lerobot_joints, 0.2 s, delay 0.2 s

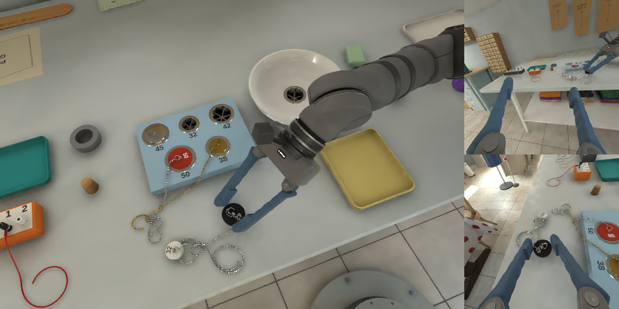R joints 30 41 -44 118 -148 63 -14, 545 -70 45, 51 61 -61, 77 -64 0, 40. L joints -27 53 17 120 135 -30 94, 489 322 147, 77 -64 -7, -61 -70 -35, 124. Camera 472 110 572, 18 -47 -86, -96 -28 -4
{"right_j1.pos": 30.0, "right_j2.pos": 41.2, "right_j3.pos": -43.9, "right_j4.pos": 117.8, "right_j5.pos": -147.8, "right_j6.pos": 62.7, "right_j7.pos": -13.7, "right_grip.pos": 32, "left_j1.pos": -27.2, "left_j2.pos": 52.9, "left_j3.pos": 16.6, "left_j4.pos": 120.0, "left_j5.pos": 135.1, "left_j6.pos": -30.4, "left_j7.pos": 93.8, "left_grip.pos": 100}

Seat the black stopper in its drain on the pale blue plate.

{"right_j1.pos": 37.8, "right_j2.pos": 45.2, "right_j3.pos": -39.7, "right_j4.pos": 104.0, "right_j5.pos": -125.5, "right_j6.pos": 63.0, "right_j7.pos": -33.6, "right_grip.pos": 25, "left_j1.pos": -27.2, "left_j2.pos": 52.9, "left_j3.pos": 16.6, "left_j4.pos": 120.0, "left_j5.pos": 135.1, "left_j6.pos": -30.5, "left_j7.pos": 93.8, "left_grip.pos": 100}
